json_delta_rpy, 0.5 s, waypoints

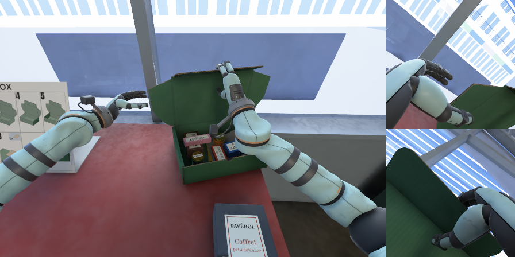R 704 -56 1080, 94 26 -21, 20 6 98, 51, tips 13 11 105, 17 77 105, 3 72 105. L 694 178 1021, 31 -95 -3, -95 -31 0, 64, tips 13 -1 105, 17 -78 105, 3 -78 105. Base. Head 2 24. Camera 216 5 1280, 79 3 -62, 3 -100 -1

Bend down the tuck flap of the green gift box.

{"right": {"position": {"x": 0.3, "y": -0.2, "z": -0.7}, "rotation": {"roll": 0.1, "pitch": 0.0, "yaw": 0.0}, "grip": 0.57, "thumb": {"thumb_x": -0.6, "thumb_y": 6.1, "thumb_z": 0.0}, "index": {"index_x": 0.2, "index_y": 0.6, "index_z": 0.1}, "middle": {"middle_x": -0.2, "middle_y": -0.3, "middle_z": -0.1}}, "left": {"position": {"x": 6.0, "y": -1.8, "z": 59.4}, "rotation": {"roll": 14.1, "pitch": 8.4, "yaw": -1.9}, "grip": 0.81, "thumb": {"thumb_x": 0.1, "thumb_y": 0.8, "thumb_z": -0.1}, "index": {"index_x": 0.0, "index_y": -0.5, "index_z": -0.1}, "middle": {"middle_x": 0.1, "middle_y": -0.5, "middle_z": 0.0}}, "base": {"forward": -0.1, "left": 0.1, "turn_left": 0.0}, "head": {"pan": 0.2, "tilt": 0.0}}
